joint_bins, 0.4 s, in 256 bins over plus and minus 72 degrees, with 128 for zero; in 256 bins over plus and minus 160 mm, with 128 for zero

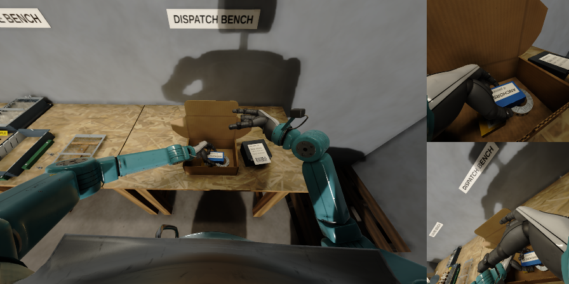R joints 11 17 -14 125 47 -55 81, 451 -50 331, 13 99 -10, 95 -15 -27, 72, tips 15 -12 123, 15 105 124, 6 44 74. L joints 49 28 -87 77 28 -17 87, 489 18 41, -6 -64 -77, -100 10 0, 41, tips 15 -8 124, 15 -85 126, 6 -43 74. Torso joints 492. Base. Head 2 51. Camera 98 3 643, 63 3 -78, 4 -100 0

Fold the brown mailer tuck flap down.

141 132 124 125 127 117 126 137 128 137 129 128 114 129 128 128 128 136 135 126 143 129 119 134 107 128 128 128 128 128 128 128 128 128 127 128 128 128 128 128
